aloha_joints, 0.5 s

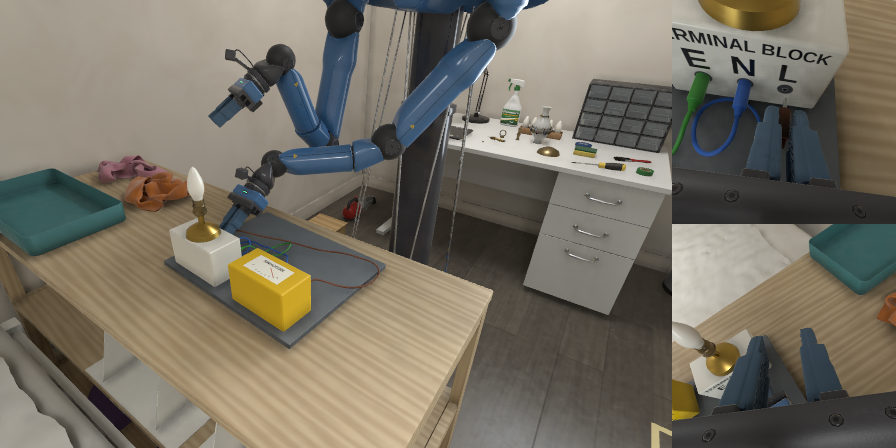R joints 0 10 142 160 100 15, 525 -293 327, 74 -33 -59, -45 -89 -6, 31. L joints -51 32 53 -47 -53 -116, 601 -216 65, 80 -6 -59, -8 -100 0, 12. Torso joints 662. Base. Camera 1163 527 590, -71 -50 -49, -58 81 2
[-0.884, 0.564, 0.929, -0.813, -0.925, -2.019, 0.12, 0.006, 0.172, 2.482, 2.800, 1.743, 0.265, 0.33, 0.662, 0.000, 0.000, 0.000]

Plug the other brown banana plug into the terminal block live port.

[-0.880, 0.565, 0.926, -0.811, -0.919, -2.020, 0.00, 0.006, 0.173, 2.482, 2.801, 1.743, 0.265, 0.33, 0.662, 0.000, 0.000, 0.000]
